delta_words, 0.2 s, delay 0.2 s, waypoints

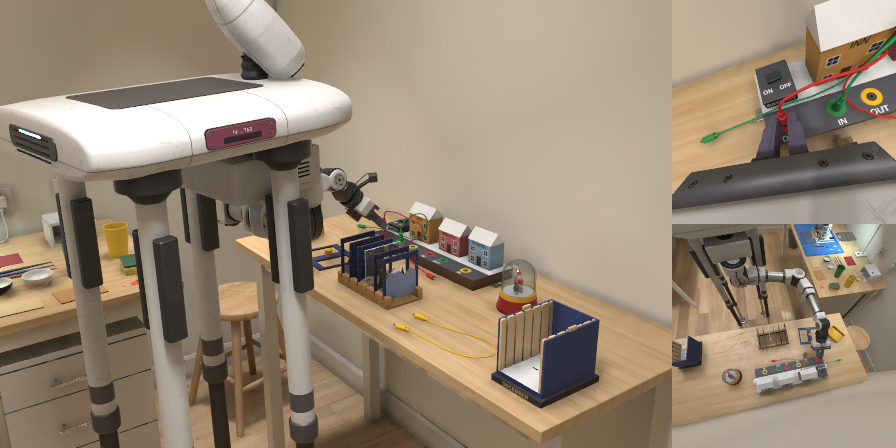R 111 722 2087, 63 71 32, 45 0 -89, 11. Base. Camera 787, -1 33 95, 100 3 0

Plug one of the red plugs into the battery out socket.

R right 1 down 11 tipaway 0 close 11 B500500500
